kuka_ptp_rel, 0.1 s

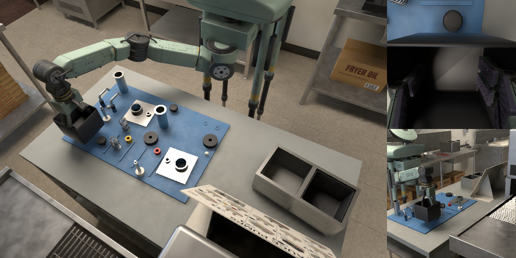R joints 64 107 -79 59 -81 107 -93, 747 -340 1011, 0 0 -100, 100 2 0, 78. Torso joints 615. Base. Camera 1030 374 1774, -49 -33 -81, -51 86 -5

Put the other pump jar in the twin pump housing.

PTP_REL {A1 0.12, A2 0.67, A3 0.92, A4 3.05, A5 1.27, A6 0.39, A7 3.91}
GRIP(80.2)
